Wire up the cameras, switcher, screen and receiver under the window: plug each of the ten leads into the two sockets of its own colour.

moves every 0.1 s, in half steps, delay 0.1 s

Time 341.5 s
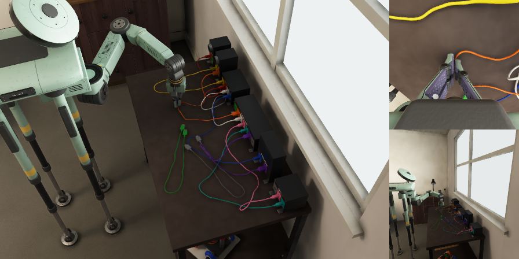C550 R468863596499600500599501488001e404802659

R500500500
hold
R500500500500500500513
hold
hold
hold
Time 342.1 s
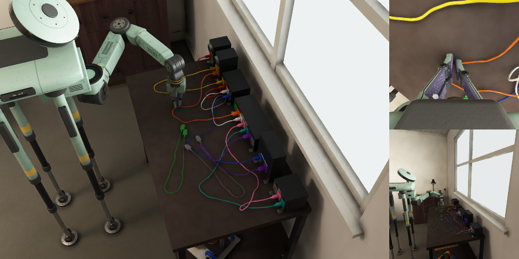C550 R468863596500600500599500488008e404802659

R500496500
R500480500
R500460500
R500430494504502500500
R503414480508504500500
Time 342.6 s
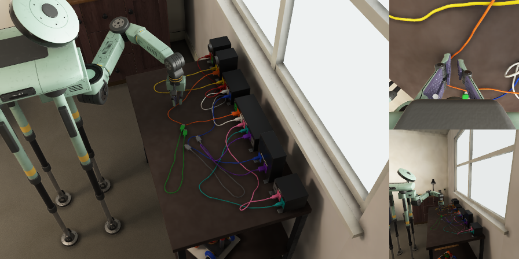C550 R468859596500600500599500488014e404800659

R508436440514506497500
R510474404520510497530
R512502385522512497500
R514512385522512495500e623486413
R512514391520510495500e617502409
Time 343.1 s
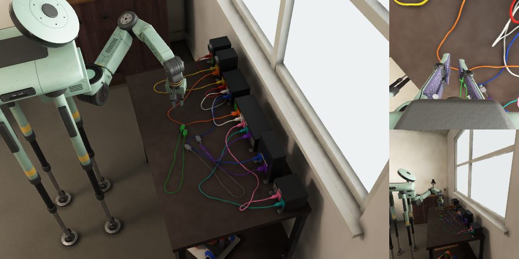C550 R471847578502599514598501481021e421785646

R510514406516508495500
R507506434
R504502460502502498500
R503502484
hold
